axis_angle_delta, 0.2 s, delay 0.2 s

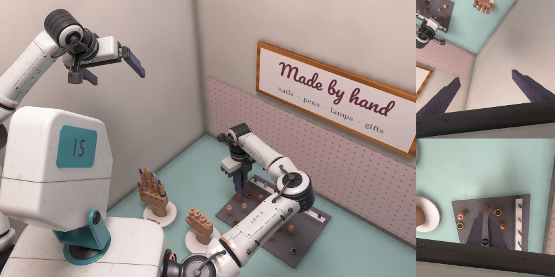R 523 -318 888, 0 0 -100, 66 -75 0, 13. L 496 15 1379, 56 -10 -82, -5 99 -15, 128. Base. Camera -338 -342 1930, 73 11 -68, 9 -99 -6

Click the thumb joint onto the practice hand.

right position: -1.5 -0.5 0.1; rotation: 0.00 0.01 1.00 42.8
left position: 0.0 0.0 0.0
base: 0.0 0.0 0.0
